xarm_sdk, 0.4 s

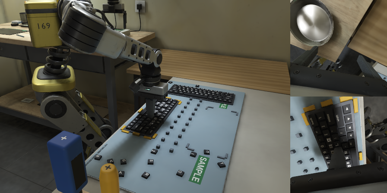R 251 -369 30, 0 0 -100, -72 70 0, 0. L 278 317 236, 0 0 -100, 87 -50 0, 110. Base. Camera -3 -1069 452, 29 86 -43, 95 -32 0
right.set_servo_cartesian([251.2, -368.8, 30.3, -179.8, 0.0, -134.0])
right.set_gripper_position(0)
left.set_servo_cartesian([278.1, 316.7, 235.8, -179.9, 0.0, 60.3])
left.set_gripper_position(850)
base.move(0.0, 0.0, 0.0)

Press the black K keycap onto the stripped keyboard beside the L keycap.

right.set_servo_cartesian([253.7, -376.5, 39.6, -180.0, 0.0, -133.6])
right.set_gripper_position(139)
left.set_servo_cartesian([278.6, 316.0, 235.8, -179.9, 0.0, 60.3])
